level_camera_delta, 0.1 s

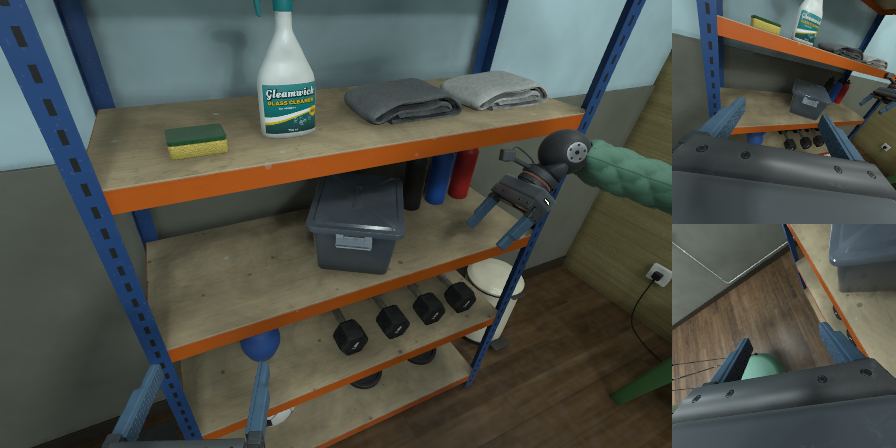R 323 426 583, -62 73 -30, -22 20 95, 93. L -123 349 207, -2 7 100, 100 -4 3, 102. Camera 638, 2 58 81, 100 -3 0

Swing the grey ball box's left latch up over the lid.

R498515513487509505460 L522517531501494501460
